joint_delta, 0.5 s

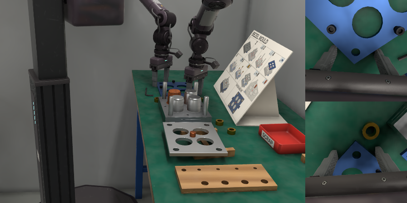R joints 81 14 -116 80 -61 -4 41, 463 -58 13, -1 -1 -100, -90 -43 1, 74. L joints 83 31 -120 100 -57 -12 93, 403 136 13, 0 0 -100, -90 -43 0, 74. Torso joints 774. Base. Camera -295 -1177 488, 42 83 -36, 90 -44 4

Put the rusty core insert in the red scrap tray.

R531516497536494513521510 L513515502516492506487515 T499 B500500500
